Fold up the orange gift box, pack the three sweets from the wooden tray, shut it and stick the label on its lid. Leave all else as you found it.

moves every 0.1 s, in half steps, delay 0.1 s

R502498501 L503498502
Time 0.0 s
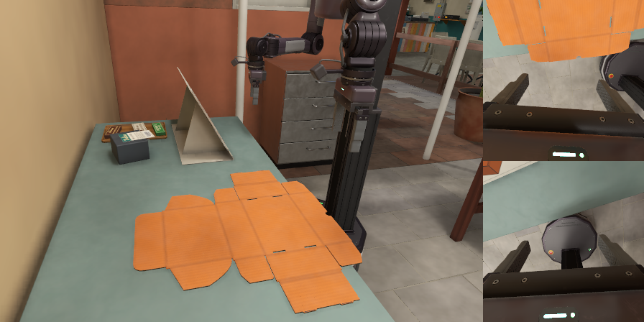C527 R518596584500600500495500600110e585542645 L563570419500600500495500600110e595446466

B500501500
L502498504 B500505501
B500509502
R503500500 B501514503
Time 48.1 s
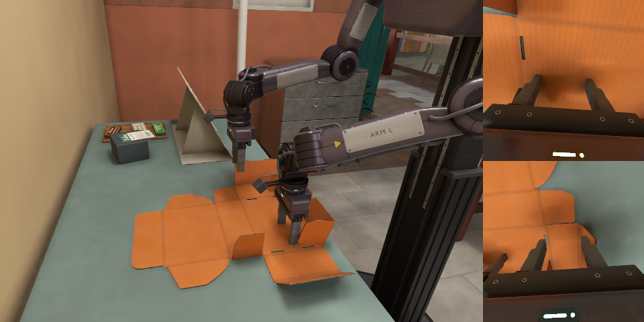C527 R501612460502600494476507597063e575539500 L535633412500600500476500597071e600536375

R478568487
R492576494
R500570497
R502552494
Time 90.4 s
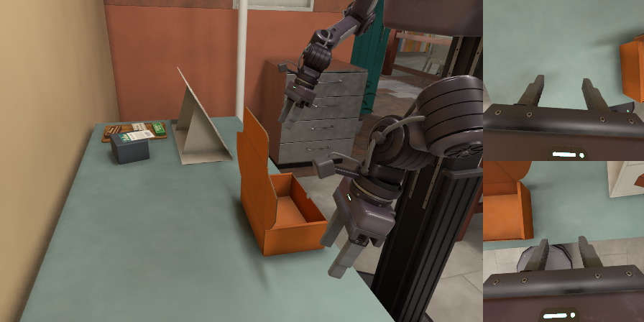C527 R537587486463592490475500597048e606512562 L540593346472596501505501600061e633515336

L467478430501512488500
L481486457500508493500
L495494487
hold
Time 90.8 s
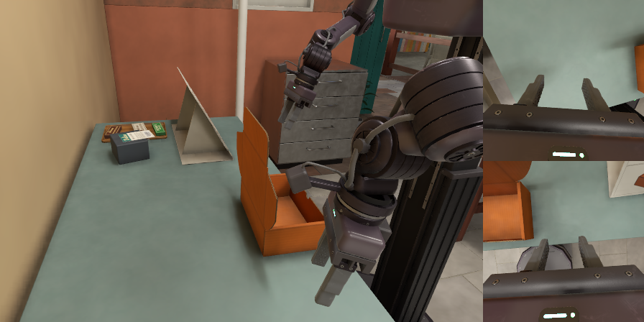C527 R537587485463593491475500597048e606511562 L532589331480598504514499599061e621514334

hold
hold
hold
R500500503 L502498501
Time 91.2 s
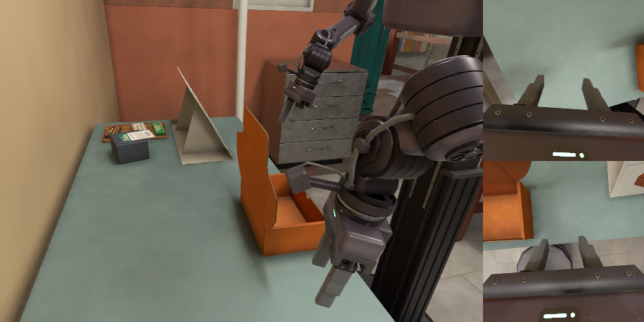C527 R538587486463592491475500597048e606511562 L533589331480598503514499599061e620514334

hold
hold
hold
Le497492493
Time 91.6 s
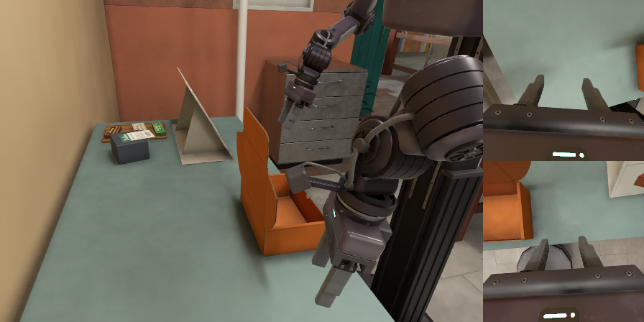C527 R537587486463592491475500597048e607511562 L533589331480598503514499599061e621514334

Le497474480
Le493464475
Le490462476
Le491462479
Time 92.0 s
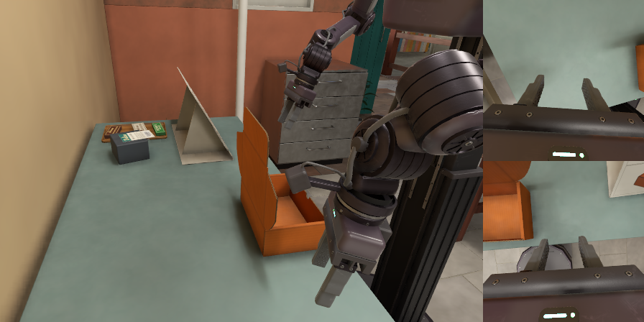C527 R537587486463592491475500597048e607511562 L533589331480598503514500599061e620509330

Le490462480
Le488464482
Le489468485
Le487470488
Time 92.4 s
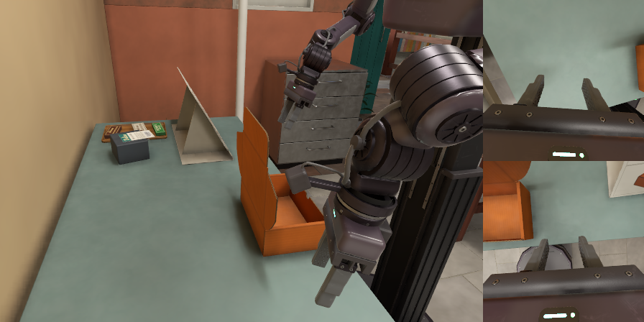C527 R537587486463592491475500597048e607511562 L533589331480598503514499599061e618500326

Le485470490
Le485470490
Le486474492
Le487474494
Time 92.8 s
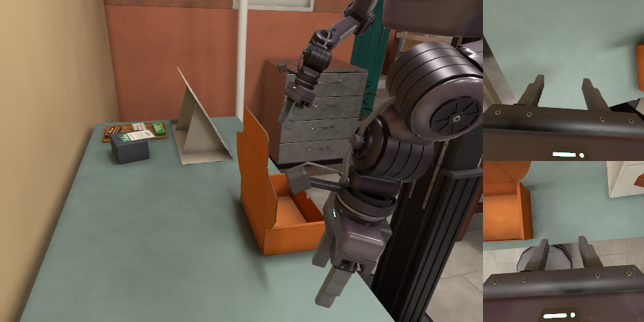C527 R537587486463592491475500597048e607512562 L533589331480598503514499599061e616493323

Le485472494
Le485470494
Le483474496
Le485474497
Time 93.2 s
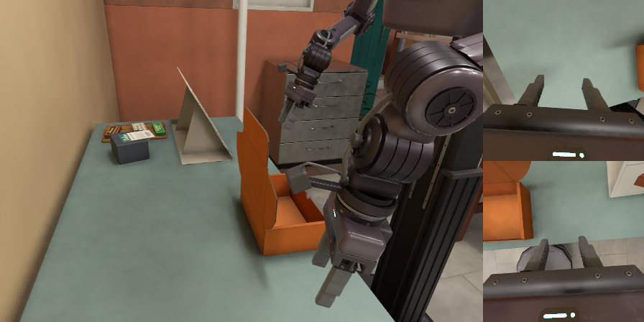C527 R537587486463592491475500597048e607511562 L533589331480598503513499599061e613487321

Le484478498
hold
hold
hold
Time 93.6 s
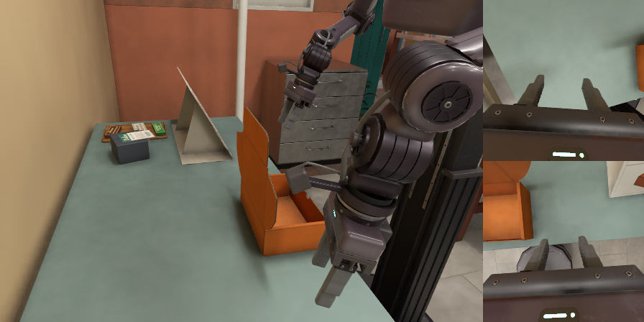C527 R537587486463592491475500597048e607511562 L533589331480598503513499599061e611482321

B502498497
B507494490
R500500503 B513489482
B519483474
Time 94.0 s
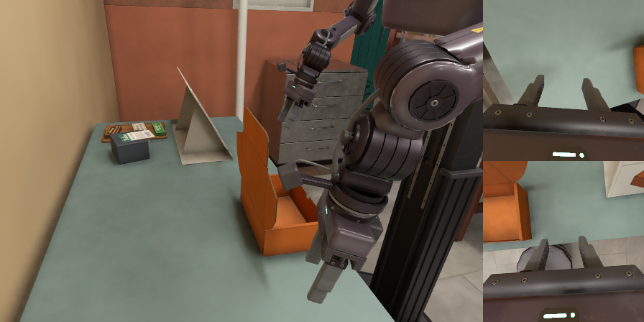C527 R537586488463592492477500597048e607511563 L529589334479598504515499599061e607482322

B525478466
B529473459
B533469453
B537465447
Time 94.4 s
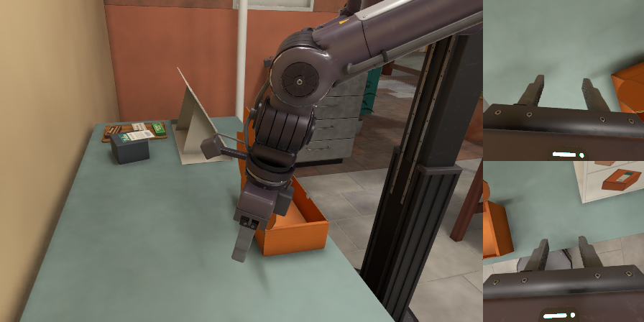C527 R527587506462593496488500599048e606512571 L501589354480598506527499596061e581482331

B541462441
B543459437
B546456434
B548454431
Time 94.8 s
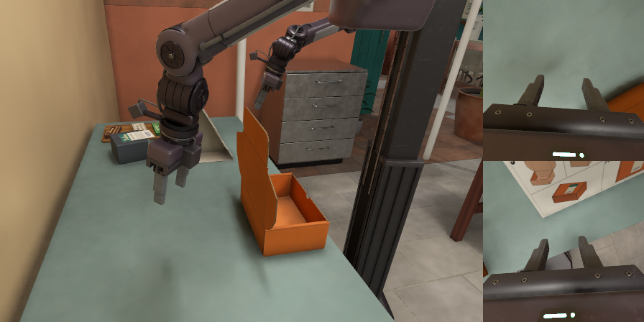C527 R517587537462593503507500600048e606511586 L463589392482598510544499590061e540482354

B549452429
L503496502499500502500 B549451428
B549452428
B549453428
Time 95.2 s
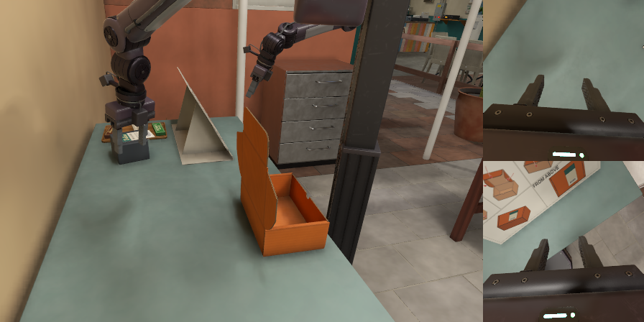C527 R512587577464593511529500596048e611511604 L428589447484598513563500578061e495482392

B548454430
B546456434
B543458437
B541461441
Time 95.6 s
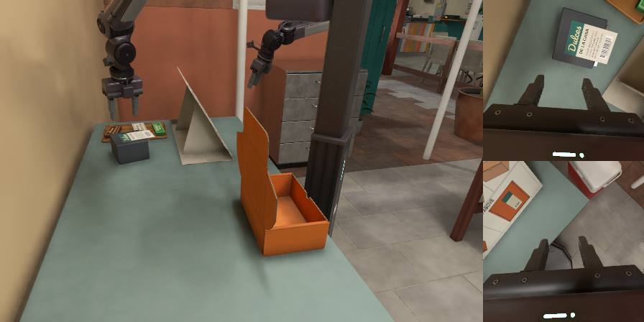C527 R517587614467593518549500587048e619511620 L407589505487598516578500563061e460482438

B537465447
B533469453
B528474459
B524479466
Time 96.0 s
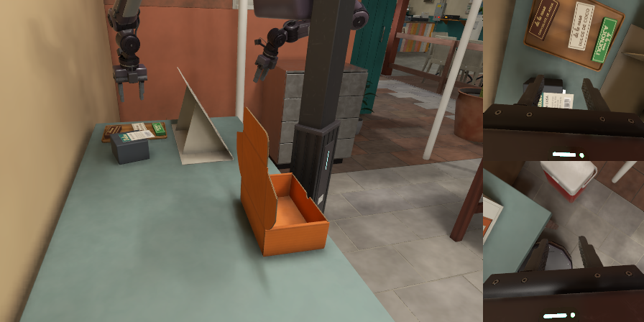C527 R526587641470593523562500579048e628511631 L400589551490598518587500549061e440482478

B519483473
B513488482
B507494490
hold
